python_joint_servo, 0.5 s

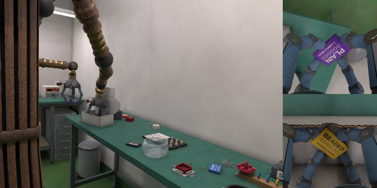R joints -32 48 -66 36 52 -73 7, 491 303 850, -12 -3 -99, 52 85 -8, 72, tips 0 -44 179, 34 0 178, 0 48 180, -33 0 177. L joints -65 -51 66 112 45 -87 -24, 388 546 967, 0 0 -100, -86 52 0, 69, tips 0 43 179, 28 1 174, 0 -46 179, -38 0 179. Torso joints 619. Base. Camera -260 -1122 1270, 64 76 -12, 77 -63 6
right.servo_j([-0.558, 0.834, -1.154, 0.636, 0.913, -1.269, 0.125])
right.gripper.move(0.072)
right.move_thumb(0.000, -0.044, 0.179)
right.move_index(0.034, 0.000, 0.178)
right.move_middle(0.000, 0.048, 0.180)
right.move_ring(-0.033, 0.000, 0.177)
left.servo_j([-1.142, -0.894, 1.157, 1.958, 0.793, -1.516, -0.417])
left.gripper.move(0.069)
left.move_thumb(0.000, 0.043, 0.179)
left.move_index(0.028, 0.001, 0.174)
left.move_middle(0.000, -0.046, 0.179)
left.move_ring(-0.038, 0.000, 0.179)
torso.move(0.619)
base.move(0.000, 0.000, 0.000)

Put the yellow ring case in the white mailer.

right.servo_j([-0.512, 0.827, -1.169, 0.733, 0.886, -1.319, 0.168])
right.gripper.move(0.081)
right.move_thumb(0.000, -0.049, 0.178)
right.move_index(0.046, 0.000, 0.178)
right.move_middle(0.000, 0.051, 0.179)
right.move_ring(-0.045, 0.001, 0.178)
left.servo_j([-1.142, -0.894, 1.157, 1.959, 0.793, -1.517, -0.416])
left.gripper.move(0.055)
left.move_thumb(0.001, 0.034, 0.176)
left.move_index(0.027, 0.000, 0.174)
left.move_middle(-0.002, -0.032, 0.175)
left.move_ring(-0.031, 0.000, 0.176)
